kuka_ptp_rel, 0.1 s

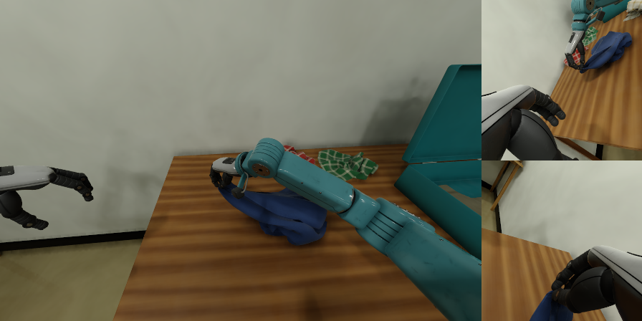R joints 71 20 -58 99 44 -66 22, 585 12 124, 15 14 -98, 72 67 20, 0, tips 16 51 122, 23 62 125, 4 60 124. L joints 25 74 10 120 99 -74 -15, 454 332 223, 10 -10 -99, -70 71 -14, 66, tips 15 -7 125, 21 -87 125, 4 -87 125. Torso joints 208. Base. Head -6 37. Camera 198 -9 515, 79 -8 -60, -10 -99 0

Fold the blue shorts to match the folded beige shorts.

R: PTP_REL {A1 -0.66, A2 -1.88, A3 -0.73, A4 -2.68, A5 -0.56, A6 2.12, A7 -1.03}
L: PTP_REL {A1 0.24, A2 0.06, A3 -0.65, A4 -0.21, A5 -0.23, A6 0.06, A7 -0.21}
